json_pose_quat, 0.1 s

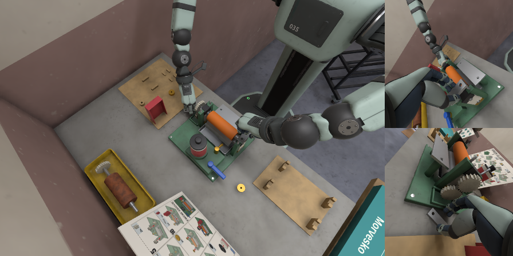R 514 -166 30, 1 -1 -100, 56 83 0, 28, tips 13 19 104, 20 60 106, 5 60 106, -8 34 55. L 512 92 175, 0 -1 -100, 0 100 -1, 15, tips 13 -23 105, 20 -51 106, 5 -51 105, -8 -36 47. Base. Camera 779 166 715, -26 -34 -90, -72 69 -5
{"right": {"position": [0.514, -0.166, 0.030], "rotation": [0.007, 0.293, 0.956, -0.004], "gripper": 0.028, "thumb": [0.013, 0.019, 0.104], "index": [0.020, 0.060, 0.106], "middle": [0.005, 0.060, 0.106], "ring": [-0.008, 0.034, 0.055]}, "left": {"position": [0.512, 0.092, 0.175], "rotation": [0.002, -0.001, 1.000, -0.004], "gripper": 0.015, "thumb": [0.013, -0.023, 0.105], "index": [0.020, -0.051, 0.106], "middle": [0.005, -0.051, 0.105], "ring": [-0.008, -0.036, 0.047]}, "base": [0.000, 0.000, 0.000]}

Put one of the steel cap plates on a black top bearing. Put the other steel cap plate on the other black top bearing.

{"right": {"position": [0.514, -0.165, 0.013], "thumb": [0.012, 0.019, 0.104]}, "left": {"position": [0.513, 0.091, 0.175], "gripper": 0.000, "thumb": [0.014, -0.037, 0.101], "index": [0.019, -0.043, 0.104], "middle": [0.005, -0.046, 0.103], "ring": [-0.008, -0.035, 0.047]}}
